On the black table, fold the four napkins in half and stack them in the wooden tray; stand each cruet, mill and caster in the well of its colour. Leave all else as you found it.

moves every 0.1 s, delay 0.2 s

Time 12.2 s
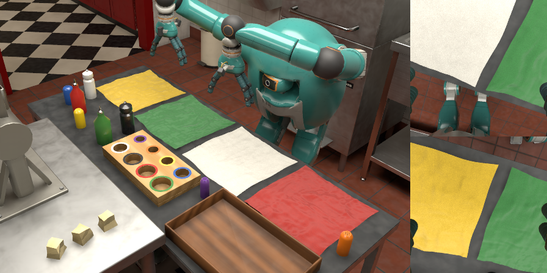C536 R463683646499600500585500448126t500425646i512574647m488574647e466650716 L522683569501600500414501551126t500575645i512426647m488426647e590639542

hold
B501502498
B502506494
B504511489
B506517483
B507522478
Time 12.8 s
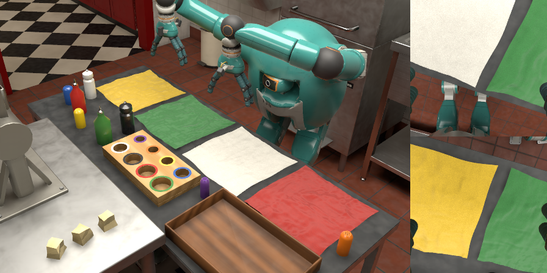C536 R463683646500600500585500447126t500425646i512574647m488574647e467650716 L522683569501600500415501552126t500575645i512426647m488426647e590639541

B509526474
B511530470
B512533467
B513535465
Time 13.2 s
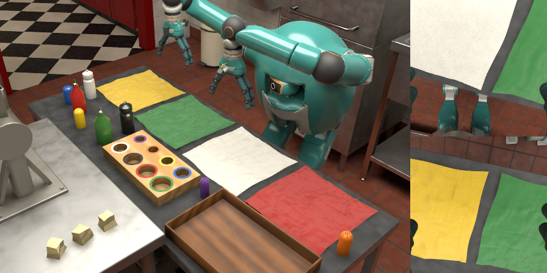C536 R470683647499600500581500441126t500425646i512574647m488574647e477650716 L523683566501600500418501558126t500575645i512426647m488426647e588639534

B513536463
B513536463
B513535464
B513533466
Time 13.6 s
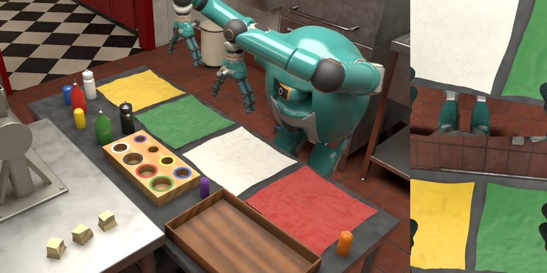C536 R480683647499600500574500433126t500425646i512574647m488574647e493650715 L523683560501600500425501566126t500575645i512426647m488426647e585639522

B512531469
B510528472
B508524475
B507519480
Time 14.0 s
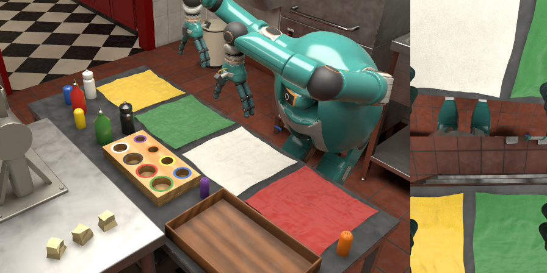C536 R488683646499600500567500426126t500425646i512574647m488574647e509650713 L523683555501600500432501573126t500575645i512426647m488426647e581639511

B505514486
B503509491
hold
hold
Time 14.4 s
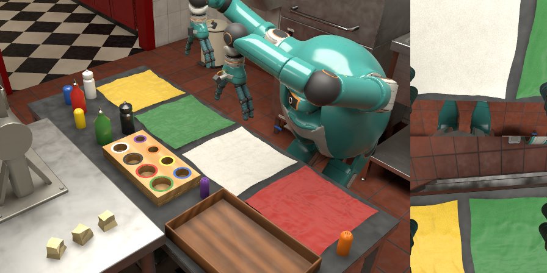C536 R493683645499600500563500422126t500425646i512574647m488574647e519650710 L523683553501600500436501577126t500575645i512426647m488426647e578639505

hold
hold
hold
hold
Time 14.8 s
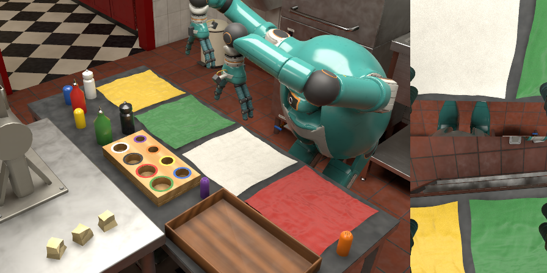C536 R493683645499600500563500422126t500425646i512574647m488574647e520650710 L523683553501600500436501577126t500575645i512426647m488426647e578639504

hold
Rt500501500i500499500m500499500 L500500500t500499500i500501500m500501500
Rt500503501i500498501m500498501 L501500498500497500500t500497501i500502501m500502501
R500499500t500508503i500494502m500494502 L503499495500494500500t500492503i500506502m500506502
R500498500t500502501i500498501m500498501 L505499493500490500500t500497501i500502501m500502501
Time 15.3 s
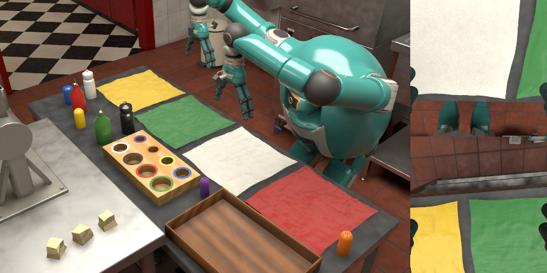C536 R493683645499600500563500422126t500426646i512573647m488573647e520650710 L523683553501600500436501577126t500575646i512427647m488427647e578639504

R500498500t500510503i500492502m500492502 L507498491500487500500t500490503i500508502m500508502
R500498500t500499498i500500499m500500499 L507498490500486500500t500501498i500500499m500500499
R500498500t500500498i500499498m500499498 L507498490500486500500t500500498i500501499m500501499
R500498500t500498497i500500498m500500498 L507498490500486500500t500502497i500500498m500500498
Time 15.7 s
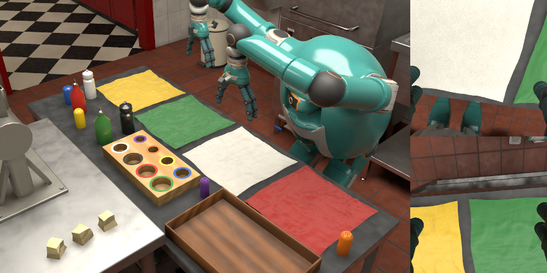C536 R493682645499600500563500422118t500433648i512568649m488568649e520650710 L526682549500600500424501565118t500567648i512432648m488432648e580639502

R500498500t500502499i500498499m500498499 L507498490500486500500t500498499i500502499m500502499
R500498500t500504500i500496500m500496500 L507498490500486500500t500496499i500503499m500503499
R500498500t500505500i500496500m500496500 L507498490500487500500t500496500i500504500m500504500
R500498500i500496500m500496500 L507498490500486500500t500496500i500504500m500504500
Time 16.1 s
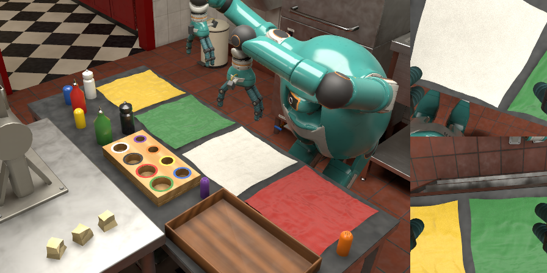C536 R493681645499600500563500422116t500433646i512566647m488566647e520650710 L529682545500600500412500548117t500567646i512433647m488433647e584638498

Ri500496500m500496500 L507498491500486500500i500505500m500505500
R500498500t500502500i500496500m500496500 L507498490500486500500t500498500
R500498500t500506500i500496500m500496500 L507499490500487500500t500494500i500504500m500504500
R500498500t500503500i500496500m500496500 L507498490500486500500t500498500i500505500m500505500
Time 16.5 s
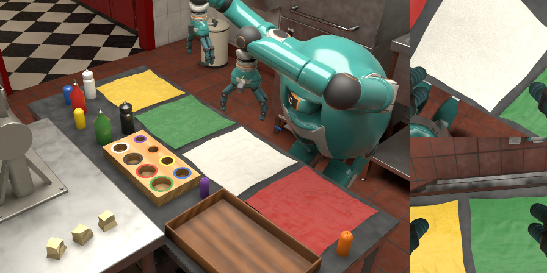C536 R494681645499600500563500422107t500437646i512561647m488561647e519650710 L532681541500600500404500529107t500563646i512439647m488439647e588637495

Rt500506500i500496500m500496500 L507498490500486500500t500494500
R500498500t500502500i500496500m500496500 L507498490500486500500i500505500m500505500
Rt500506500i500496500m500496500 L507499490500486499500t500494500i500505500m500505500
R500498500t500507500i500496500m500496500 L507498490500486499500t500493500i500505500m500505500
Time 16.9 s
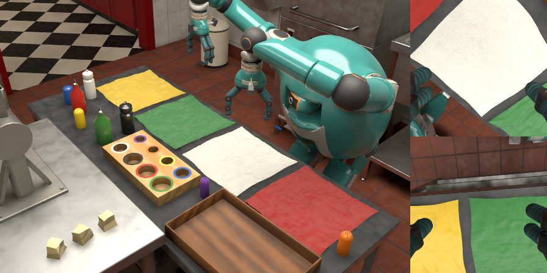C536 R494680645499600500563500422097t500442646i512557647m488557647e519650709 L535680537500600500400500509098t500558646i512443647m488443647e593636492

R500498500t500506500i500496500m500496500 L507498490500487500500t500495500i500505500m500505500e512495495
R500498500t500506500i500496500m500496500 L507498490500487500500t500494500i500505500m500505500e513496494
R500498500i500496500m500496500 L507498490500486500500i500505500m500505500e512496495
Rt500506500i500496500m500496500 L507498490500486500500t500494500i500505500m500505500
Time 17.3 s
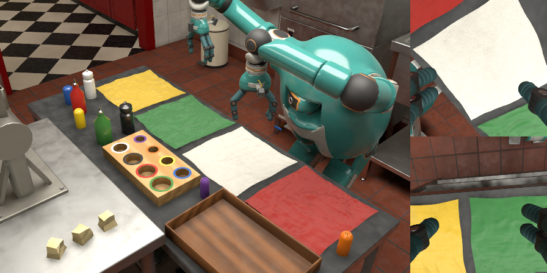C536 R494679645499600500563500422086t500449646i512552647m488552647e519650709 L538679532500600500401500488085t500551646i512449647m488449647e597634490

R500498500t500507500i500492500m500492500 L507498490500486500500t500496500i500505500m500505500
R500498500i500496500m500496500 L507498490500486500500t500499500i500505500m500505500
R500498500t500503500i500495500m500495500 L507498490500486500500t500496500i500505500m500505500
R500498500t500504500i500495500m500495500 L507498490500486500500t500494500i500505500m500505500
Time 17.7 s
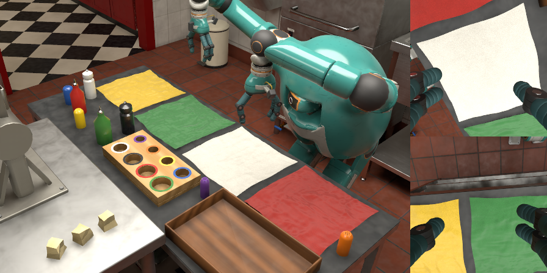C536 R494678645499600500563500422073t500456646i512546647m488546647e519650709 L541678528500600500405500467074t500546646i512455647m488455647e602633488

R500498500t500506500 L507499490500486500500i500505500m500505500
R500498500t500504500i500495500m500495500 L507499490500486500500t500496500i500505500m500505500
Rt500505500i500495500m500495500 L507498491500487500500t500495500i500505500m500505500
R500499500i500495500m500495500 L505498493500489500500t500498500i500501500m500501500
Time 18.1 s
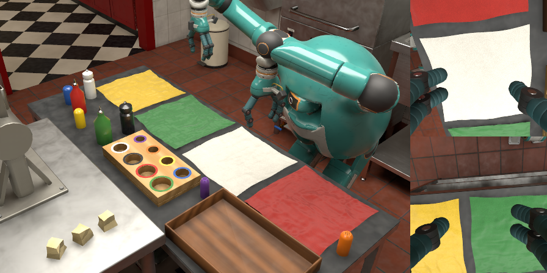C536 R494677645499600500563500422063t500461646i512541647m488541647e518650709 L544678524500600500414500448064t500541646i512460647m488460647e607632486

R500499500i500495500m500495500 L504499495500492500500t500490498i500507499m500507499
Rt500507498i500495499m500495499 L502499497t500498500i500503500m500503500
Rt500500499i500498500m500498500 Lt500492499i500507499m500507499
Rt500499500 Lt500502501i500500501m500500501
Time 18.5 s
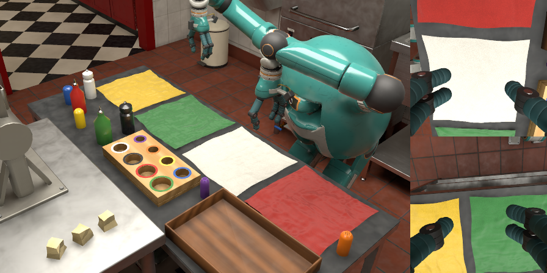C536 R494677645499600500563500422054t500464646i512536647m488536647e518649708 L546677521500600500423500436053t500535645i512465646m488465646e611632485

Li500499500m500499500
hold
hold
hold
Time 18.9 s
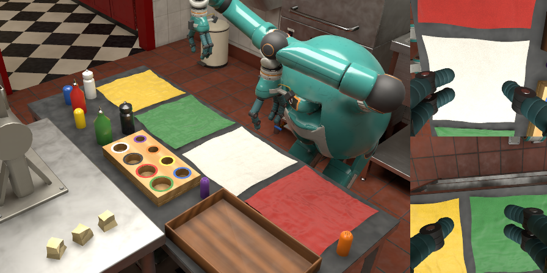C536 R494677645499600500563500422053t500464646i512535647m488535647e518649708 L546677521500600500423500436052t500535646i512466646m488466646e611632485

hold
R499501500499500500500e499503500
R499502500498499500500e499506501
R499501500498499500500e499506501
R499502500498499500500e500504501
R499502499498499500500e500505502
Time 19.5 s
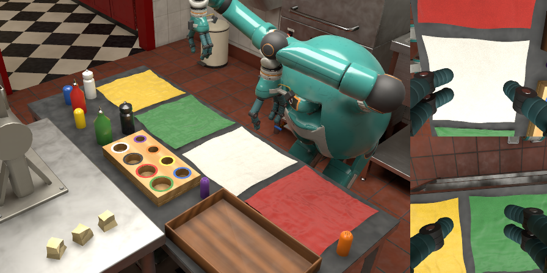C536 R493677645500600499563499423053t500464646i512535647m488535647e518651709 L546677521500600500423500436053t500535646i512466646m488466646e611632485

R498503499497499500500e500506502
R498503499497499499500e500506502
R498503499497499499500e499508502
R498504498496498500500e499510502
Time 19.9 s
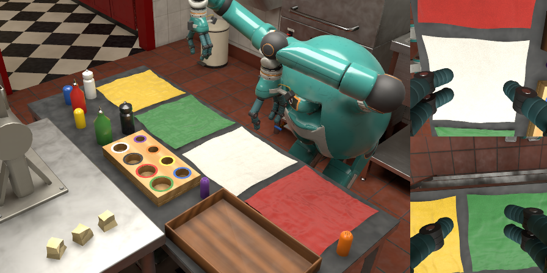C536 R493678645500600495564496424053t500464646i512535647m488535647e518653709 L546677521500600500423500436053t500535646i512466646m488466646e611632485

R498504497495498500500e499509501
R498505497495498499500e499511502
R497505497495498499500e498511501 L500500500
R497506495495497499500e497513501
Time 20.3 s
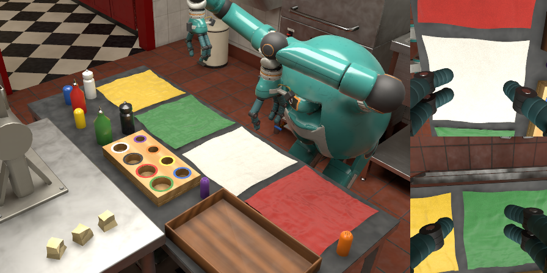C536 R492680644501599489566491426053t500464646i512535647m488535647e518657710 L546677521500600500423500436053t500535646i512466646m488466646e611632485

R497506494495496499500e496514500
R497506493494496499500e495516499
R497506492494496499500e495516499
R497507490494496499500e494516498
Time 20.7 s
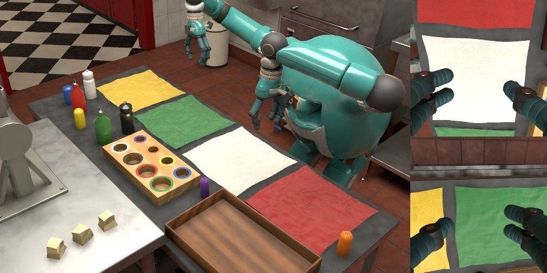C536 R491683642503598482569485429053t500464646i512535647m488535647e516662710 L546677521500600500423500436053t500535646i512466646m488466646e611632485

R497507489494495499500e492515495
R497506487493494499500e493515496
R498506485493494499500e492516495
R498506483493493499500e489516492
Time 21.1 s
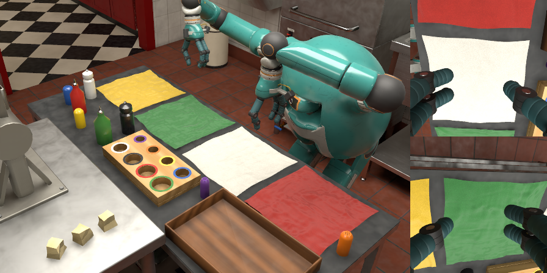C536 R490685637507596474573477436053t500464646i512535647m488535647e513669709 L546677521500600500423500436053t500535646i512466646m488466646e611632485

R498506481493493499500e488517490 Le500500500
R499505480493492500500e489517490
R500504478493491500500e487515487
R501503476493491500500e486513485
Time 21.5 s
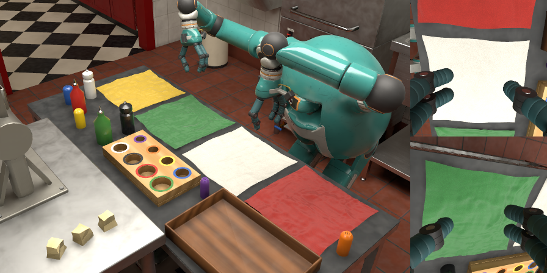C536 R489688630511593465579470446053t500464646i512535647m488535647e509676706 L546677521500600500423500436053t500535646i512466646m488466646e611632485

R501502474493491500500e485512483
R502502473493490500500e485512482
R503500472493489500500e484511480
R505498471494488501500e483510478
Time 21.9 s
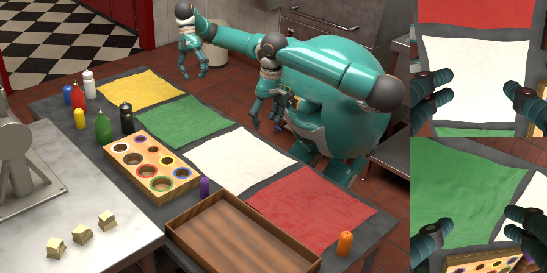C536 R489690619517589457585465461053t500464646i512535647m488535647e503681699 L546677521500600500423500436053t500535646i512466646m488466646e611632485

R506498471494488501500e484507478
R507497471495488501500e484504476
R508497471496488501500e484503475
R509496470496487502500e484500473
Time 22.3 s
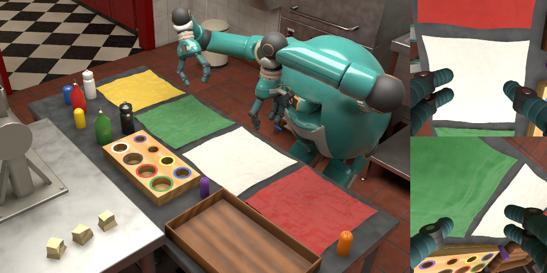C536 R492689606524585453591463480053t500464646i512535647m488535647e496685690 L546677521500600500423500436053t500535646i512466646m488466646e611632485

R510497471497487502500e485498473
R511497472498487502500e486495473
R511497473499487503500e487493473
R512497474500486503500e487491470
